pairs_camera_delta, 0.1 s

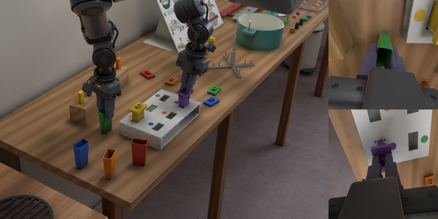R 75 -74 1726, -19 83 52, -84 -41 36, 12. L -188 10 1655, -4 85 53, 74 38 -55, 25. Base. Camera 969, 4 -85 -53

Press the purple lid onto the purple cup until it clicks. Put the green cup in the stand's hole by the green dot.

R: position x=-3 y=+1 z=+0 rotation rx=+0.0 ry=+0.0 rz=-0.1 grip=-12 | L: position x=+0 y=+0 z=+0 grip=-2
